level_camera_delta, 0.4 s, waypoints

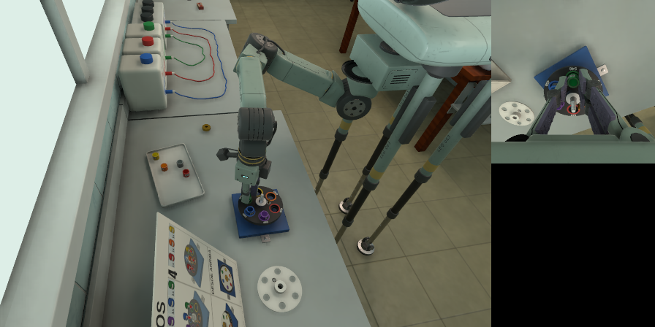R 43 643 465, 0 100 0, 34 0 94, 19. Base. Camera 1541, 4 75 66, 100 -6 0

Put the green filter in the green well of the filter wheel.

R500507500500499500496 B499500500
